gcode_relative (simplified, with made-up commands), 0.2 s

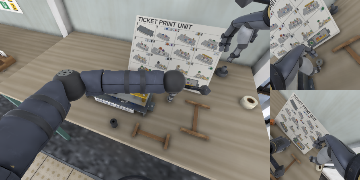R 486 -297 1135, 0 0 -100, 100 -9 0, 36, tips 15 21 125, 23 72 125, 6 73 125, -10 40 66, -21 39 59. L 508 -174 891, 1 -1 -100, -95 31 -2, 38, tips 15 -20 124, 24 -73 126, 6 -73 125, -10 -40 66, -21 -39 59. Base. Head 0 50. Camera 139 -12 1376, 64 1 -77, 0 -100 -1

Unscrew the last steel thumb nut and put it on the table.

T1 G91 G1 X0.0 Y0.0 Z0.0 A0.0 B0.0 C0.0 S36.7
T2 G91 G1 X1.3 Y14.2 Z35.4 A0.0 B0.2 C-4.6 S38.5
